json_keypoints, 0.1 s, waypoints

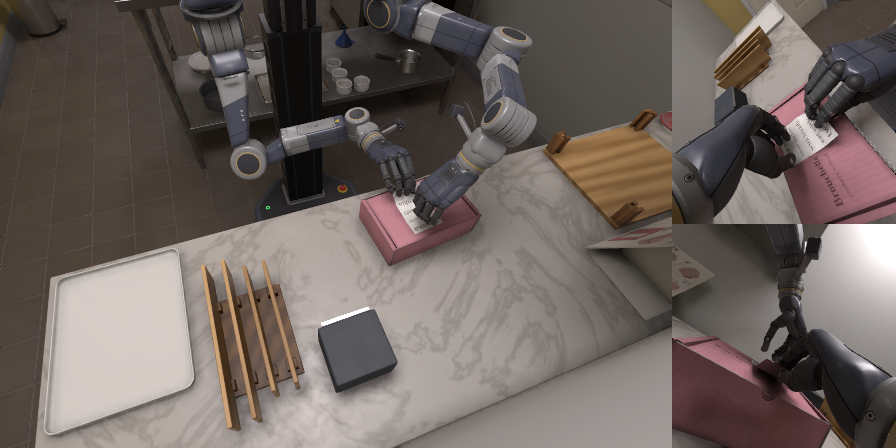R 482 118 921, 84 9 -53, 53 5 85, 0, tips 15 43 124, 21 53 126, 4 54 125, -12 50 121, -28 51 109. L 554 138 937, -1 14 -99, -10 99 14, 20, tips 15 -29 124, 21 -65 125, 4 -65 125, -13 -65 122, -28 -67 109. Base. Camera 922 -232 1567, -52 20 -83, 33 94 3
{"right": {"points": [380.8, 107.8, 984.8, 476.6, 117.7, 912.5, 487.2, 118.8, 929.5], "thumb": [14.8, 42.9, 124.2], "index": [20.6, 53.5, 125.5], "middle": [4.5, 54.4, 124.9], "ring": [-12.5, 50.0, 120.8], "little": [-28.0, 51.0, 109.1]}, "left": {"points": [555.0, 121.6, 1055.9, 551.8, 158.2, 939.9, 555.6, 118.5, 934.3], "thumb": [15.3, -29.5, 123.9], "index": [20.6, -64.8, 125.1], "middle": [4.0, -64.7, 125.1], "ring": [-12.8, -64.9, 121.7], "little": [-27.5, -67.3, 109.4]}, "base": [0.0, 0.0, 0.000]}

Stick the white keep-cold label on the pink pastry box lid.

{"right": {"points": [381.0, 107.8, 984.9, 476.8, 117.5, 912.6, 487.4, 118.6, 929.5], "thumb": [15.7, 53.6, 120.2], "index": [20.9, 45.0, 123.0], "middle": [4.7, 50.1, 122.7], "ring": [-11.8, 49.2, 120.0], "little": [-27.9, 51.0, 109.1]}, "left": {"points": [553.2, 115.2, 1035.9, 549.0, 151.4, 919.8, 553.6, 111.8, 914.3], "thumb": [15.4, -29.2, 124.0], "middle": [3.9, -64.1, 124.5], "little": [-27.6, -68.0, 109.3]}, "base": [0.2, -0.3, 0.000]}
